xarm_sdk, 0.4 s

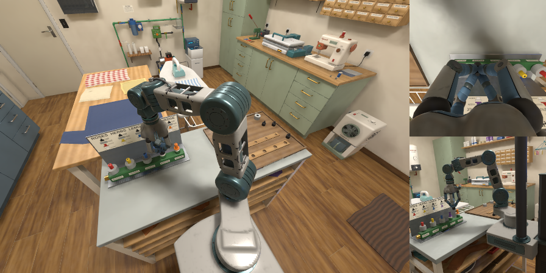R 488 144 186, -1 0 -100, 70 71 -1, 6, tips 0 -13 156, 13 0 154, 0 12 157, -13 0 154. Base. Head -23 46. Camera 14 131 703, 64 -27 -72, -39 -92 0
arm.set_servo_cartesian([488.5, 143.8, 186.0, -179.6, -0.1, 135.5])
arm.set_gripper_position(32)
arm.move_thumb(0.0, -13.3, 156.4)
arm.move_index(13.1, 0.0, 154.3)
arm.move_middle(0.0, 11.8, 156.8)
arm.move_ring(-12.9, 0.0, 154.2)
base.move(0.0, 0.0, 0.0)
head.move(-22.9, 45.8)

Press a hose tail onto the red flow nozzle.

arm.set_servo_cartesian([510.0, 245.9, 185.8, -179.9, -0.2, 135.5])
arm.set_gripper_position(0)
arm.move_thumb(0.0, -3.4, 150.9)
arm.move_index(3.2, -1.0, 148.5)
arm.move_middle(0.0, -4.3, 147.2)
arm.move_ring(-3.9, -1.0, 149.2)
base.move(0.1, 0.0, 0.0)
